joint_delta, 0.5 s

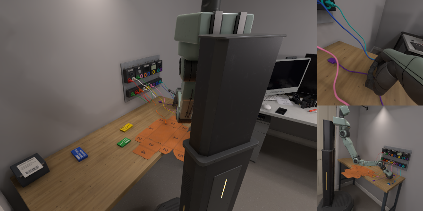R joints 26 26 74 0 -57 37, 739 -281 12, 33 24 -91, 58 -82 0, 0, tips 23 46 129, 25 62 131, 8 52 84, -13 49 74. Torso joints 647. Base. Camera -448 383 689, 82 -35 -45, -39 -92 0

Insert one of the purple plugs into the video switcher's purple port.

R555480516545501435500t500507496i501492495m500500494r500501494 B500500500
